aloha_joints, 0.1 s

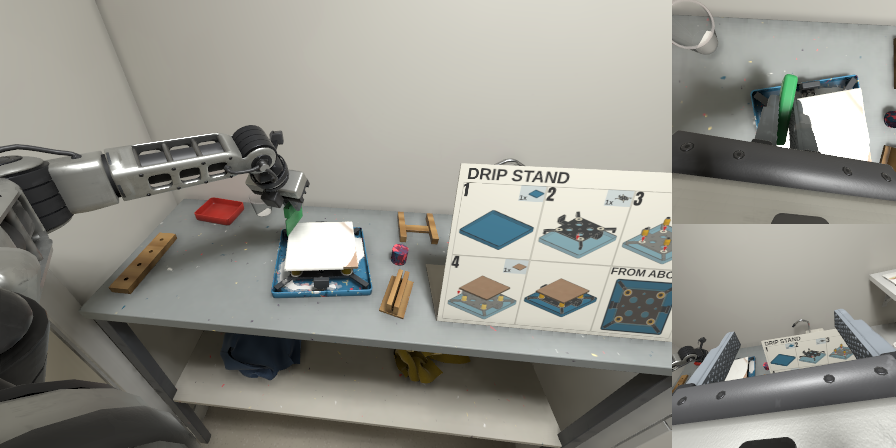R joints 102 61 -37 123 -97 76 39, 397 -179 585, 86 48 -19, 49 -87 0, 110. L joints 60 73 -66 97 -120 62 43, 525 434 126, 51 13 -85, 24 -97 0, 13. Torso joints 465. Base. Head 33 38. Camera 112 47 501, 66 43 -61, 55 -84 0
[1.046, 1.267, -1.144, 1.693, -2.096, 1.080, 0.747, 0.12, 1.774, 1.060, -0.639, 2.155, -1.697, 1.331, 0.687, 1.00, 0.465, 0.000, 0.000, 0.000, 0.577, 0.661]

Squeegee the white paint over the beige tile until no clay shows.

[1.038, 1.291, -1.139, 1.680, -2.073, 1.059, 0.715, 0.00, 1.774, 1.060, -0.639, 2.155, -1.697, 1.331, 0.687, 1.00, 0.465, 0.000, 0.000, 0.000, 0.575, 0.659]
